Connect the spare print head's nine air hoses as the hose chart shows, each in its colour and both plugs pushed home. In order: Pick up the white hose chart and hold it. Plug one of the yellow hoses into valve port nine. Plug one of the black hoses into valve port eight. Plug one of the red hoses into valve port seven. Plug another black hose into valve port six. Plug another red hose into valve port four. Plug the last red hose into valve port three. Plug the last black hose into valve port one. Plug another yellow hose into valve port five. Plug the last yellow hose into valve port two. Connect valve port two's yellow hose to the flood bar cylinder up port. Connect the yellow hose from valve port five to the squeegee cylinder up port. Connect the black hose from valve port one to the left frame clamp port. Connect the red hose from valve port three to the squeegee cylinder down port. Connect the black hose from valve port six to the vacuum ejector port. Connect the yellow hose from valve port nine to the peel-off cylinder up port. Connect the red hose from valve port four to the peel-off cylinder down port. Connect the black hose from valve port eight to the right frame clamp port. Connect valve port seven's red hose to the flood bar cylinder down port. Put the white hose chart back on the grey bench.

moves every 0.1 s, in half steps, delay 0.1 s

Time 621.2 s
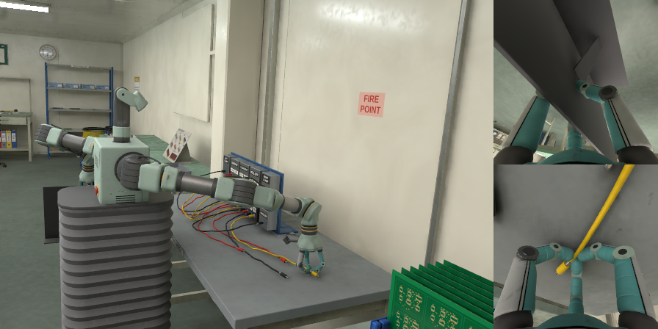C510 R569663604508599490580499559004t500489631i509506630m494506632e503585582 L295650780488597522543525414000t500507647i505494646m496494645e278563707

hold
R500504496
R500498496
R500488496
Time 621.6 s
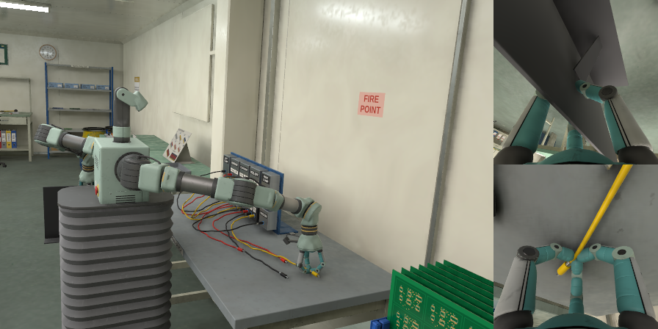C510 R569663604508599490580500559003t500489631i509506630m494506631e503586582 L295650780488597522544525414000t500507647i505494646m496494645e278563707

R500478496
R499466497t500506497i495496497m507493494
R496458500t500503499i498498499m504495497
R492450503502500501500i499498499m503496497
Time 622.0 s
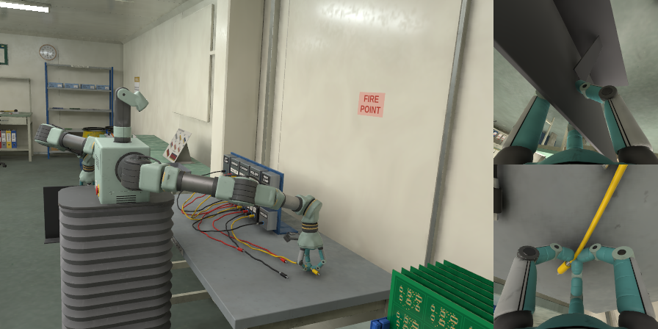C510 R569660604508599490580500559004t500489631i509506630m494506632e503584581 L295650780488597522543525414000t500507647i505494646m496494645e278563707

R490444507m504495497e501458489
R490442507
R494456504
hold
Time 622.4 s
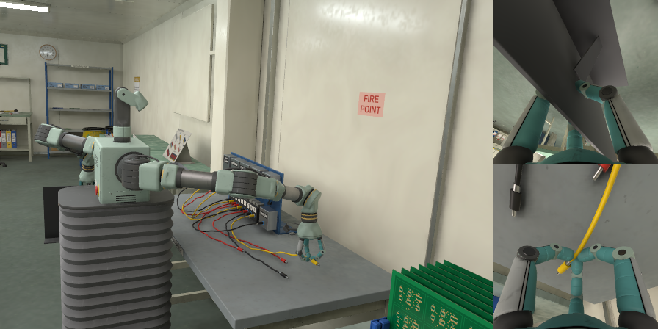C510 R568651605508599491580499559004t500489632i509507631m494506633e503577578 L295650780488597522544525414000t500507647i505494646m496494645e278563707

hold
R499498497
hold
hold
